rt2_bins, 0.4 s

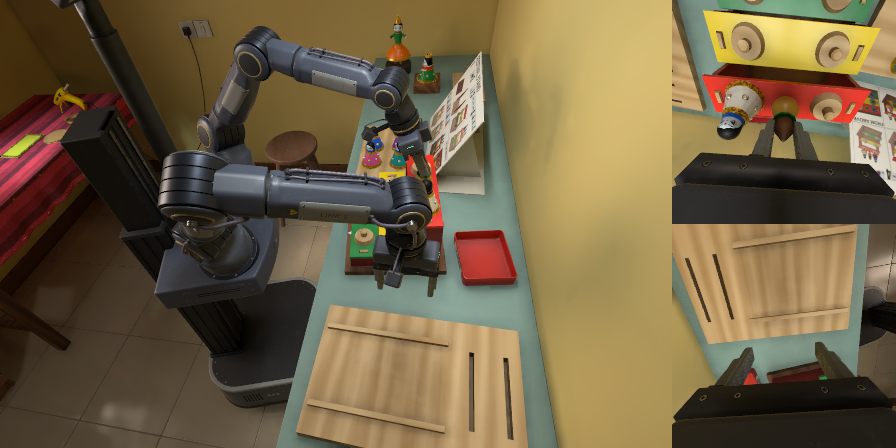R 469 -409 1022, 0 1 -100, -93 36 0, 86. L 587 -103 1054, 33 -8 -94, 20 98 -1, 26. Base. Camera 361 -833 1670, -1 69 -72, 99 -11 -12

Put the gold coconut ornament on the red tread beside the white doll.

0 128 128 128 128 128 128 55 128 128 125 128 128 128 219 128 128 128
